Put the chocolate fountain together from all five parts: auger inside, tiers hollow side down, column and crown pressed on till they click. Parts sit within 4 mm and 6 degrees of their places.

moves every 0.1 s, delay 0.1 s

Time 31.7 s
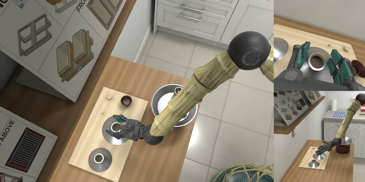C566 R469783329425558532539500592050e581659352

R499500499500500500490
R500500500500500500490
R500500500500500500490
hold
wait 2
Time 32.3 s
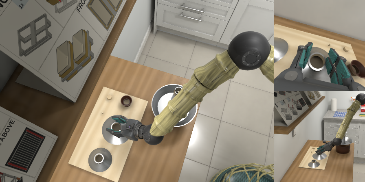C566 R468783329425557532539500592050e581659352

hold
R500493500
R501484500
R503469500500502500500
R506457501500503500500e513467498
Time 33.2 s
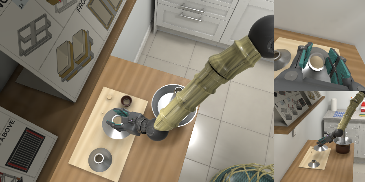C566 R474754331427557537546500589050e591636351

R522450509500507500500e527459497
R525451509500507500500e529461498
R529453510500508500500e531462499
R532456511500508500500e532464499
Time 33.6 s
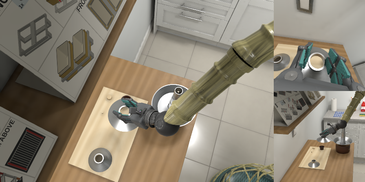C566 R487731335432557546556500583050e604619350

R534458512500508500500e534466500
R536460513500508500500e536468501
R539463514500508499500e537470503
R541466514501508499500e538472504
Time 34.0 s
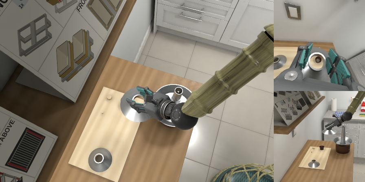C566 R501716340437557552563500577050e620604351

R544471515501507500500
R546476516500507500500
R550483517500507500500e540481509
R550492516500506500500e536486511
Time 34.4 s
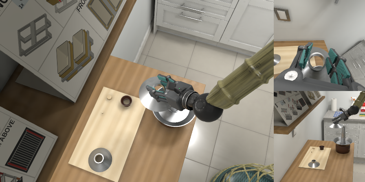C566 R521706346442557558571500571050e637595354

R545506514500505499500e525493510
R536516511500504499500e512499509
R521519506e500503506
R507516502e492505502
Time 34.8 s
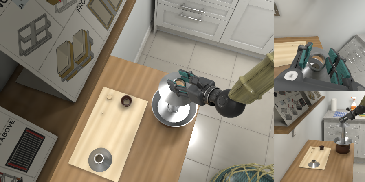C566 R536710351445557561574500567050e644593358

R501510500500501500500e492504500
Re497502500
hold
hold
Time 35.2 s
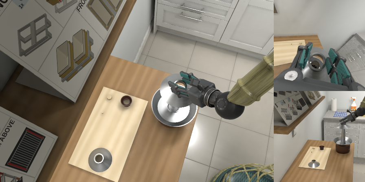C566 R536713351445557561575500567050e642594358

hold
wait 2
R500499499
hold
hold
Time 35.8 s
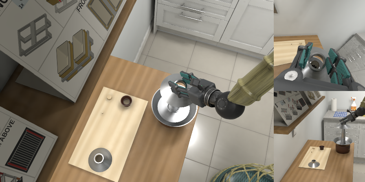C566 R536713351445557561575500567050e642594358

R500505499
R500513499
R500522500e483511503
R500529500e478515504
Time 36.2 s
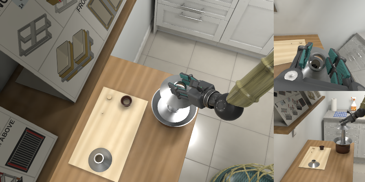C566 R536718351445557561575500567050e638597358

R500534500e474518504
R500533499e475518504
R500526499e480515503
R501516499e488510502
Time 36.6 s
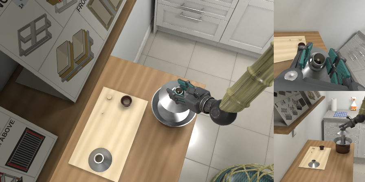C566 R536732351445557561575500567050e628604360

R501507499e495505501
Re499502500
hold
hold
R500503500
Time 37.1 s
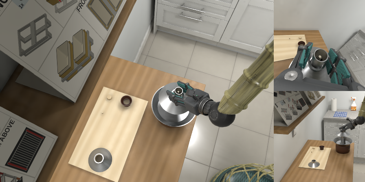C566 R536734351445557561575500567050e627605360

R501508500
R501512500
R500514500
R500516499e487511502
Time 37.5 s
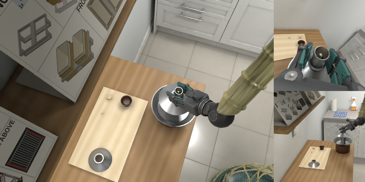C566 R536739351445557561575500567050e623608361

R500518500e486514503
R500519500e486514502
R500518500e487514502
R500515500e488512501
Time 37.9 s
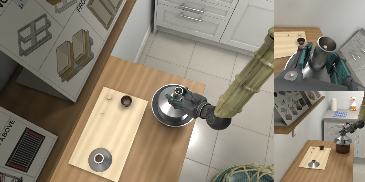C566 R536746351445557561575500566050e617614362

R500512500e491509501
R500507500e495506500
Re499502500
hold
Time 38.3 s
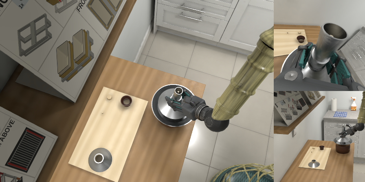C566 R536750351445557561575500567051e615616362

hold
R500500500
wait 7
R500500500500500500525
hold
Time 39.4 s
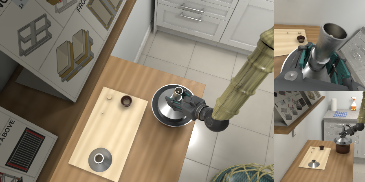C566 R536750351445557561575500567054e615616362

R500501500
hold
hold
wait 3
R504496495
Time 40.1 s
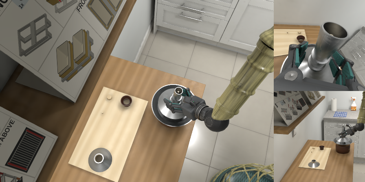C566 R536750351445557561575500567076e615616362

R509490489
R516483480500499500500
R520478472500498500500e512481487
R515483465501496500500e505485484
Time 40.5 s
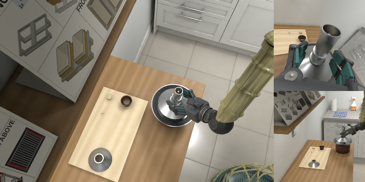C566 R541745345444557560574500567076e619610358

R505492460500494499500e495492481
R487504460500492499500e482503479
R472514461500491500500e472513479
R462520464500490500500e469520482
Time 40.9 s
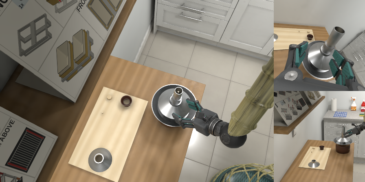C566 R540743328439557555567500574076e612610349

R458521468500488500500e471523487
R456521471500487500500e473523491
R455520474500487500500e475523493
R454520475499486500500
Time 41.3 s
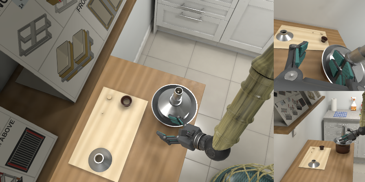C566 R519753314430557543552499586076e599620344

R453520475499486500500
R453518477500486501500
R452517477500486501500e481526497
R451516478500487500500e482527498
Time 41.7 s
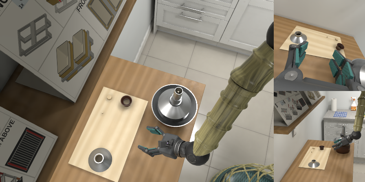C566 R501761305423557530536499593076e590630340

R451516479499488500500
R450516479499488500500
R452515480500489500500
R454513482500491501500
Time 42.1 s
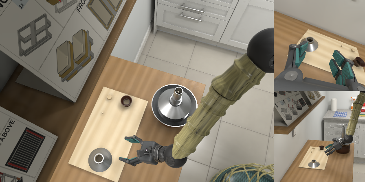C566 R480768296420558516520500598076e582642336

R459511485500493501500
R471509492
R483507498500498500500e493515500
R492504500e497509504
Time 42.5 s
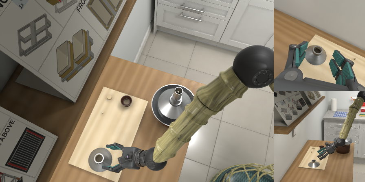C566 R465772290419557510512500599076e577650332

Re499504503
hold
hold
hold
